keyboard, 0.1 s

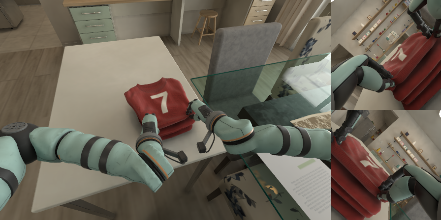R 98 416 330, -20 86 46, -40 -50 77, 2, tips 11 28 105, 18 41 105, 4 43 106. L -34 416 274, -6 87 49, 17 49 -86, 0, tips 14 -31 105, 19 -43 106, 4 -42 105. Base. Head -8 38. Camera 504, 2 77 64, 100 -3 0

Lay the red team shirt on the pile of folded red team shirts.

R> z7 thumb -1 -12 3 index 1 9 1 middle 0 6 1 L> z10 thumb -1 12 3 index 0 -10 2 middle 1 -6 2
